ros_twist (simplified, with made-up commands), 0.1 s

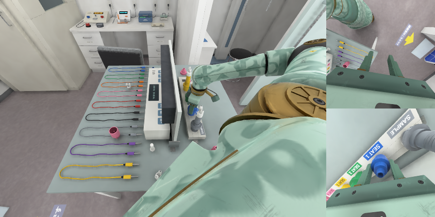R 299 -464 72, 1 0 -100, -29 96 0, 48. L 338 295 331, 1 0 -100, 50 87 0, 42. Base. Head -45 50. Camera 112 -54 573, 45 -45 -77, -71 -71 0

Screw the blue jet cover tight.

right_twist: {linear: {x: 0.000, y: 0.001, z: 0.004}, angular: {x: 0.01, y: -0.01, z: -0.21}}
right_gripper: {position: 0.038}
left_twist: {linear: {x: 0.000, y: 0.000, z: 0.000}, angular: {x: 0.00, y: 0.00, z: 0.00}}
left_gripper: {position: 0.042}
cmd_vel: {linear: {x: 0.000, y: 0.000}, angular: {z: 0.00}}
head: {pan: 0.00, tilt: 0.00}
